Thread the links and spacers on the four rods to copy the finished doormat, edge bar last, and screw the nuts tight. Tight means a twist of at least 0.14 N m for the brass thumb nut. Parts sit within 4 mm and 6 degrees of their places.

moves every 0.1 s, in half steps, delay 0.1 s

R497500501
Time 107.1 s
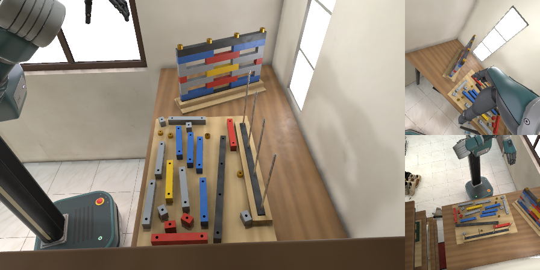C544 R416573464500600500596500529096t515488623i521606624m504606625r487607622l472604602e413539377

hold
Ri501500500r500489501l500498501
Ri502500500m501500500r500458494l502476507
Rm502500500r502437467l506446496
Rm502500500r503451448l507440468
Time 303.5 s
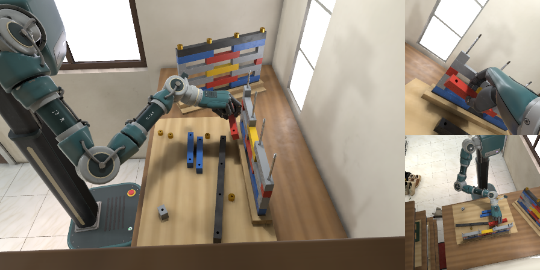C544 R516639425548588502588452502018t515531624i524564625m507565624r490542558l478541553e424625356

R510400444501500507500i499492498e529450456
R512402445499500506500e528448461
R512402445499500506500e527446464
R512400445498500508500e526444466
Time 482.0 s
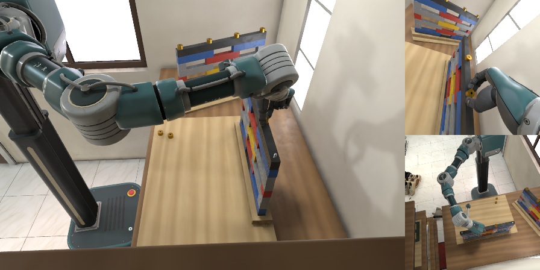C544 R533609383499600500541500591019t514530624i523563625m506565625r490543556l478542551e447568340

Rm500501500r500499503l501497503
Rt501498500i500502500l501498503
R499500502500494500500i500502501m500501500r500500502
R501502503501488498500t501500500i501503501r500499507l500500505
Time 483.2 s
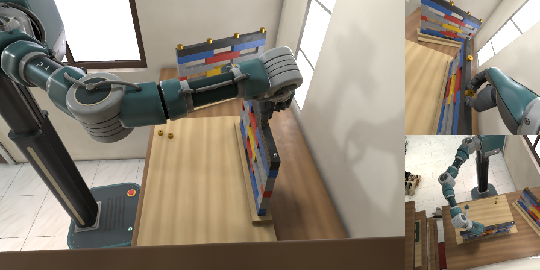C544 R534609383500600501535499594014t515532624i524562625m506561625r490541564l479539558e449568342

R496498503t502520493i498488496m499490495r500500497l501500497
Rr500500497
R496498503500508500500m499490496l501501498
R496498503500520500500r500500497l500500498
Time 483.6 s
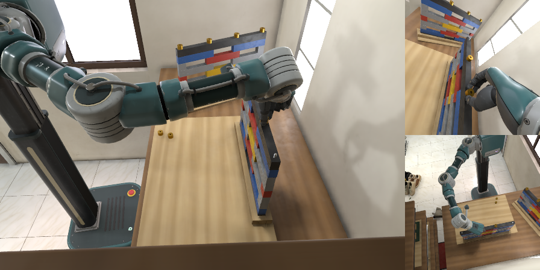C544 R534609383500600501536499593013t515533624i524561625m505560624r490540561l479539555e448568341

R496498503500528500500
R496498503501530498500r500501497l500500498
R497498501499532497500
R497498501498532499500t505521492m500489495r500501498l500501499
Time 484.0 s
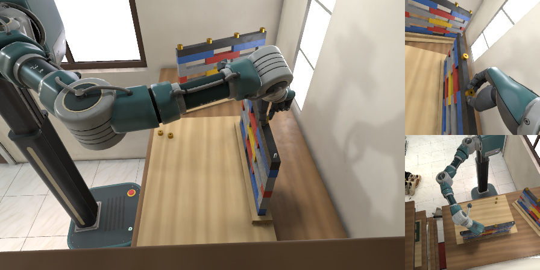C544 R534609383501600501555499584013t512533624i524560625m505561625r490541558l479540552e445568337

R497498501500532500500t506524491i498488496m500488495r500501499l500501499
R497498501500532500500t507527489i497486495m500487494r500501499l500501499
R496498500500532500500t508528488m500486493l500501499
R497498501498530499500r499501499e491486488
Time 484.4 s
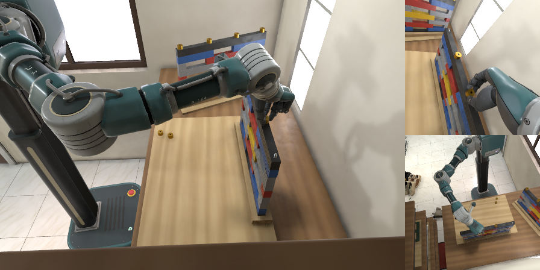C544 R533609383500600501572499569012t511534623i524560625m506561625r490542556l478541551e442568333

R497498501500522500500t509528488i497486494l500501500
R497498501500512500500
hold
hold
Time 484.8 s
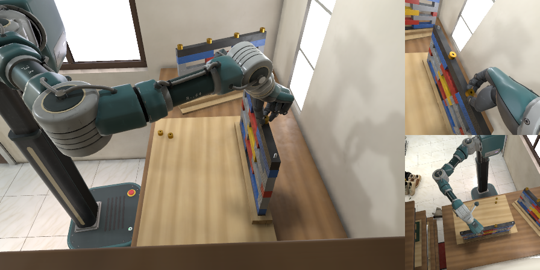C544 R534609383501600501579499561012t511534623i525560625m506561625r489543556l478542551e441566332

Rt511528488m499485493
R497498501500508500500
R497498501500514500500
R497498501500518500500
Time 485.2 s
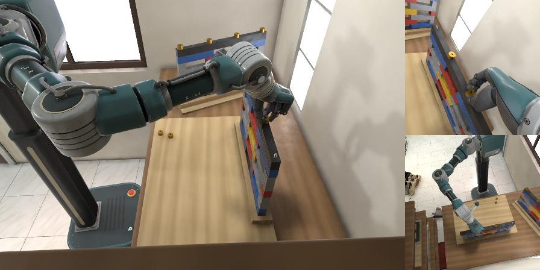C544 R534609383501600501582499558012t512534623i525560625m506561625r489543556l478542551e440566332

R497498501500516500500
R497498501500512500500
Rt511528488i496485494
hold
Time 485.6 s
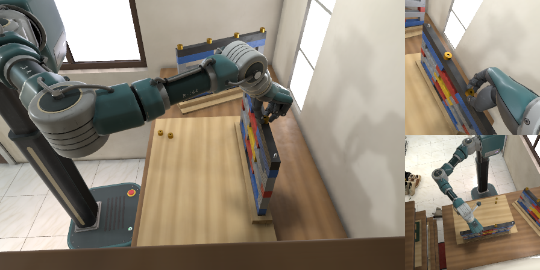C544 R533609383500600501586499551011t513534623i525560625m506560625r489543556l478542551e440565331

hold
R499498502498508499500
R498498504498518499500
R496498503500522500500
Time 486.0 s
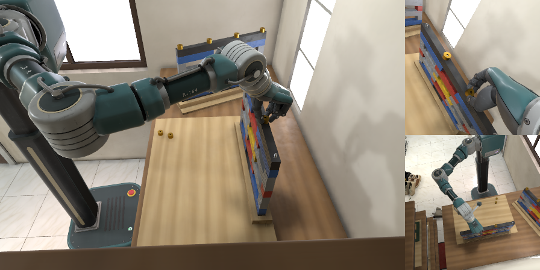C544 R534609383501600501589499546011t513534624i525560625m506560625r489543556l478542551e440565331

R496498503500520500500
R497498501500514500500t512528488i496484494
hold
hold
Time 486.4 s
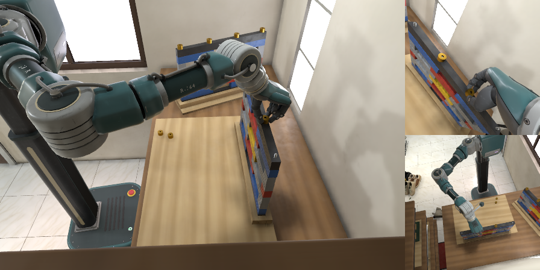C544 R534609383501600501593499538011t514534624i525560625m506560625r489543556l478542551e439565331

R496498503
R496498503500502500500
R496498503500508500500i495483493
R498498504500514500500
R498496504500516500500
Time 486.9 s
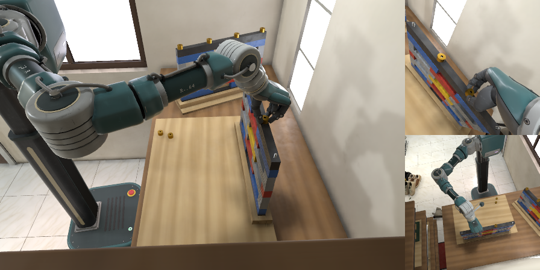C544 R533609383501600501594499535012t514534624i525561625m505560625r489543556l478542551e439565331

R496496503500518500500
R496498503500518500500
R496498503500516500500
R497496501498510499500t512529487m500487494
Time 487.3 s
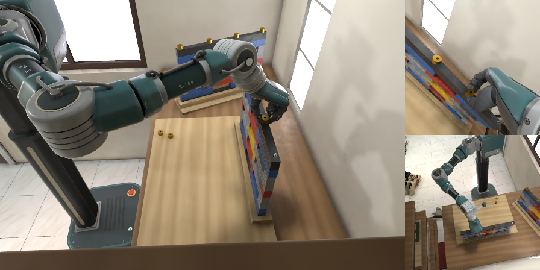C544 R533609383501600501597499524012t514534624i524561625m505560625r489543556l478542551e440564331

hold
R497498501500502500500
hold
R497498501500504500500
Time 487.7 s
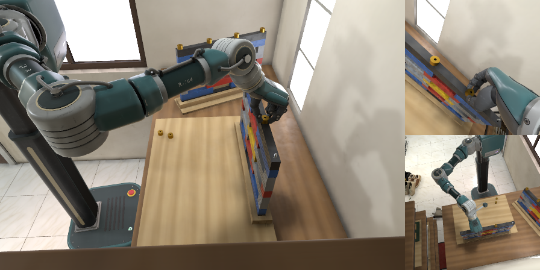C544 R533609383501600501598499521012t514534624i525561625m505560625r489543556l478542551e440564331

R497498501500508500500
R497498501500514500500
R496498503500518500500
R497498501500518500500
